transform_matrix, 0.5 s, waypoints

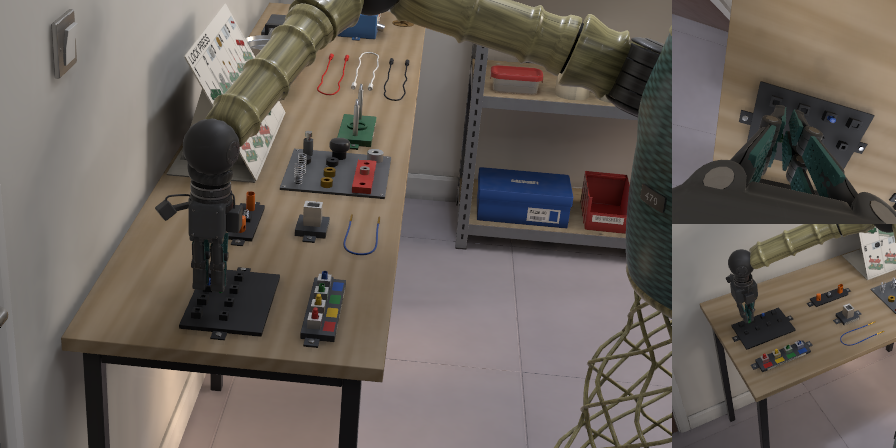R 867 -239 73, 1 -1 -100, -47 -88 0, 8. Base. Camera 1312 1313 962, -35 -83 -44, -93 37 5
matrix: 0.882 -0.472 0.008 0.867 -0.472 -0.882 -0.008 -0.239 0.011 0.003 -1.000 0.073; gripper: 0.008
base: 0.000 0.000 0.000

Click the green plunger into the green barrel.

matrix: 0.882 -0.472 0.004 0.743 -0.472 -0.882 -0.007 -0.235 0.007 0.005 -1.000 0.074; gripper: 0.005
